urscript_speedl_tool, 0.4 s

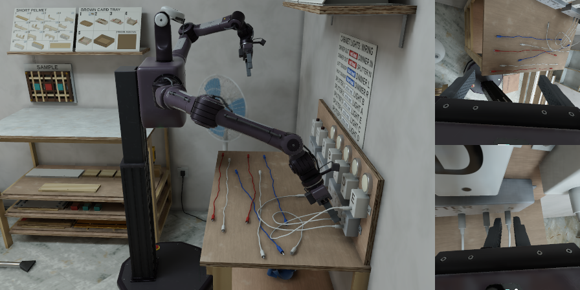R 376 672 1048, 52 81 -29, -10 -28 -96, 20. L 160 348 1910, 9 87 -49, -3 -49 -87, 110. Base. Camera 1622, 0 37 93, 100 1 0

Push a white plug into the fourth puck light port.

speedl(in_tool([0.082, -0.010, -0.223, 0.14, 0.01, 0.02]), a=5) # right
rq_move(210) # right
speedl(in_tool([-0.001, 0.001, 0.000, 0.00, 0.00, 0.00]), a=5) # left
rq_move(0) # left
set_base([0.000, 0.000, 0.000])
